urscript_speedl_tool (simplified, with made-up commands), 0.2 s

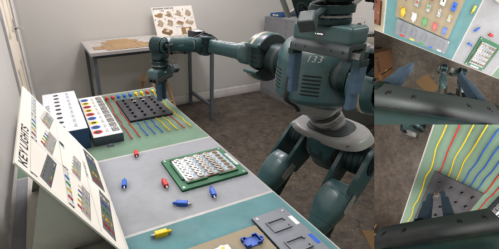R -115 432 1239, -1 100 1, -48 1 -88, 20. L 233 193 553, 0 100 0, -54 0 84, 110. Base. Camera 501, -1 41 91, 100 3 0

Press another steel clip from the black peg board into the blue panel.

right: speedl(in_tool([0.239, 0.165, -0.001, 0.02, 0.01, 0.69]), a=5)
right: rq_move(254)
left: speedl(in_tool([0.000, 0.000, 0.000, 0.00, 0.00, 0.00]), a=5)
left: rq_move(0)
set_base([0.000, 0.000, 0.00])
